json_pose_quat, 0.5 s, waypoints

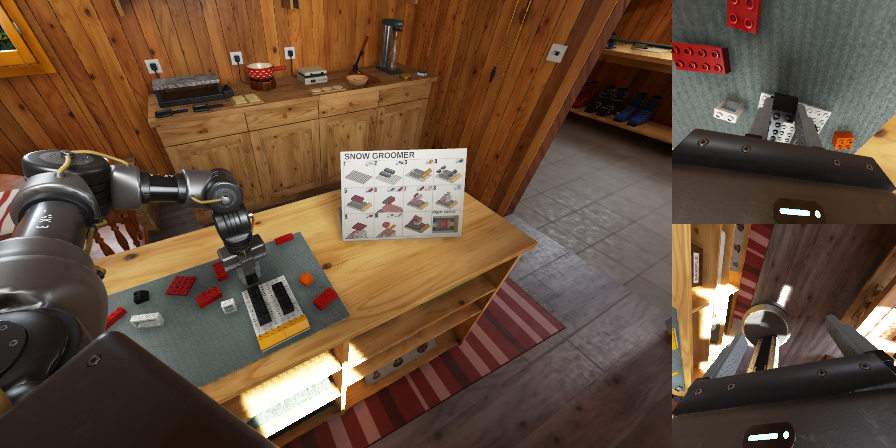R 460 -306 381, 0 0 -100, 0 -100 0, 110. L 435 476 62, 0 0 -100, 87 -49 0, 30. Base. Head 28 42. Camera 124 39 689, 66 35 -67, 47 -88 0
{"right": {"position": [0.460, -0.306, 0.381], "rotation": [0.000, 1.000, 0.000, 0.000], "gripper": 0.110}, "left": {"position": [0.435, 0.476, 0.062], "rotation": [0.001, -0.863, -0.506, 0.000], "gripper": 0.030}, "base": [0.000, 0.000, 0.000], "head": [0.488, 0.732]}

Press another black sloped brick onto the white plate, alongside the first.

{"right": {"position": [0.460, -0.305, 0.381]}, "left": {"position": [0.473, 0.427, 0.059], "rotation": [0.001, -0.880, -0.476, 0.001], "gripper": 0.020}, "head": [0.486, 0.732]}
